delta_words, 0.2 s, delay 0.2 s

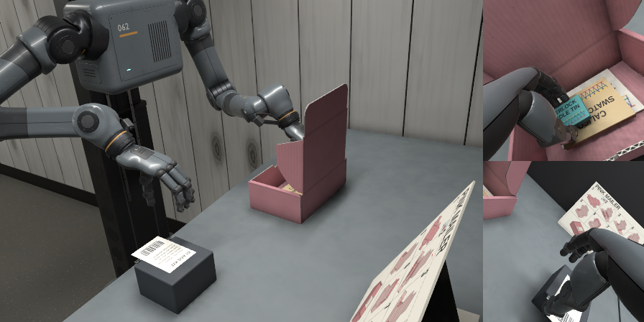R -194 469 829, 15 99 -5, 92 -16 -36, 78, tips 17 -1 124, 28 94 125, 6 94 125, -17 94 121. L 129 572 1103, -2 100 -8, -81 3 59, 40, tips 17 -20 123, 26 -76 125, 6 -77 124, -15 -76 121. Base. Camera 627, -4 43 90, 100 8 0

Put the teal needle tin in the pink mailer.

R right 0 open 1t500500500i500500500m500500500r500500500 L down 7 close 15t501485497i499509499m500503499r500502499 B500500500
